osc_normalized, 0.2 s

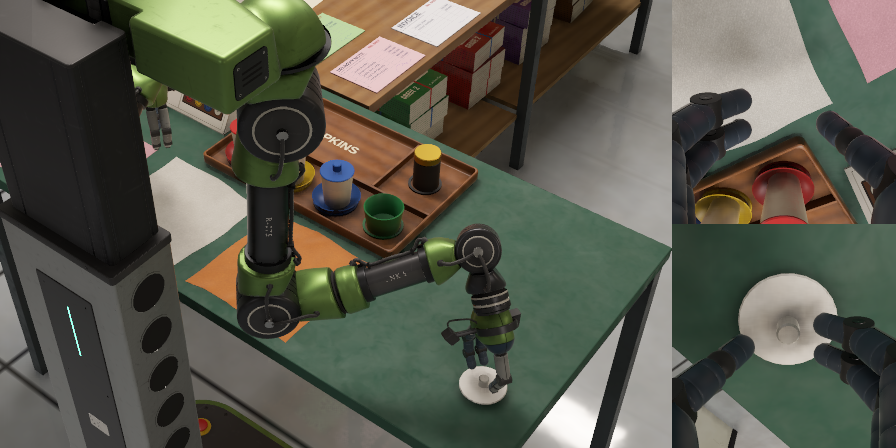R 248 -502 828, 0 0 -100, 51 86 0, 40, tips 0 -29 146, 12 28 147, -12 28 147. L 322 325 903, 0 0 -100, 58 81 0, 44, tips 0 31 146, 12 -30 147, -12 -30 147. Base. Camera -771 -979 2168, 58 45 -67, 61 -79 -1

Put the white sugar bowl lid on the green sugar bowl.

[0.004, 0.004, -0.068, 0.000, 0.000, 0.000, 0.39, 0.000, 0.000, 0.000, 0.000, 0.000, 0.000, 0.000, -0.008, 0.000, 0.000, 0.000, 0.000, 0.000, 0.000, 0.000, 0.30, 0.000, 0.000, 0.000, 0.000, 0.000, 0.000, 0.000, 0.000, 0.000, 0.000, 0.000, 0.000]
